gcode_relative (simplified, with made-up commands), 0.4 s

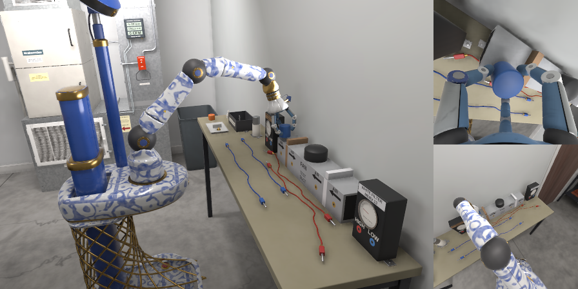R 683 49 156, 29 -17 -94, 0 -98 17, 46, tips 0 -32 146, 26 15 145, -28 15 146. Base. Camera 169 -1200 610, 15 92 -36, 98 -18 -5

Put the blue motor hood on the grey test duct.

G91 G1 X24.8 Y0.8 Z-13.2 A0.0 B0.0 C0.0 S31.6
